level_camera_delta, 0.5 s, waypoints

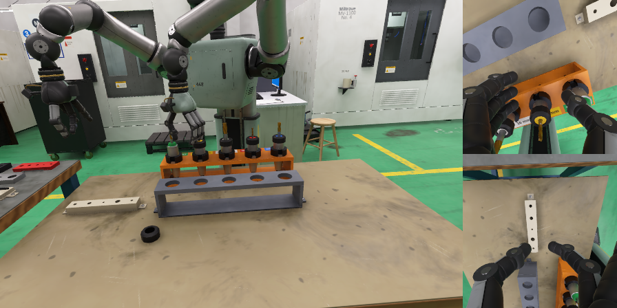R -507 183 730, 1 100 -1, -10 1 100, 23, tips 0 -21 145, 23 103 129, 0 20 147, -23 103 129. L -165 236 782, 0 100 1, -91 0 41, 62, tips 0 40 145, 23 -39 147, 0 -39 146, -23 -38 146. Base. Camera 450, -2 36 93, 100 5 0

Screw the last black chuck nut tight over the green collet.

R500500500500500500500t500500500i500500500m500500500r500500500 L463548383499436499501t500500500i500500500m500500500r500500500 B500500500
